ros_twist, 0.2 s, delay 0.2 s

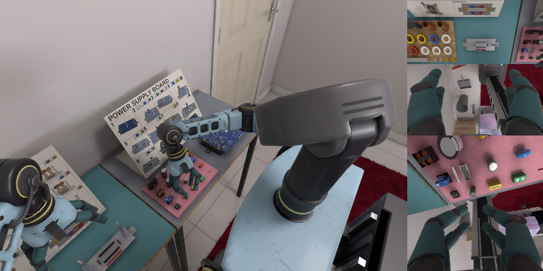R 357 -52 95, -41 12 -91, -29 -96 0, 24, tips 19 -20 131, 19 20 131, -19 20 131, -19 -20 131. L 384 282 319, 0 0 -100, 0 -100 0, 112, tips 19 66 131, 19 -66 131, -19 -66 131, -19 66 131. Base. Camera 70 247 814, 41 -55 -73, -79 -61 2

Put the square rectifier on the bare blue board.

right_twist: {linear: {x: 0.001, y: 0.075, z: -0.060}, angular: {x: 0.01, y: 0.00, z: 0.43}}
right_gripper: {position: 0.024}
right_thumb: {thumb_x: 0.000, thumb_y: 0.000, thumb_z: 0.000}
right_index: {index_x: 0.000, index_y: 0.000, index_z: 0.000}
right_middle: {middle_x: 0.000, middle_y: 0.000, middle_z: 0.000}
right_ring: {ring_x: 0.000, ring_y: 0.000, ring_z: 0.000}
left_twist: {linear: {x: 0.000, y: 0.000, z: 0.000}, angular: {x: 0.00, y: 0.00, z: 0.00}}
left_gripper: {position: 0.112}
left_thumb: {thumb_x: 0.000, thumb_y: 0.000, thumb_z: 0.000}
left_index: {index_x: 0.000, index_y: 0.000, index_z: 0.000}
left_middle: {middle_x: 0.000, middle_y: 0.000, middle_z: 0.000}
left_ring: {ring_x: 0.000, ring_y: 0.000, ring_z: 0.000}
cmd_vel: {linear: {x: 0.000, y: 0.000}, angular: {z: 0.00}}
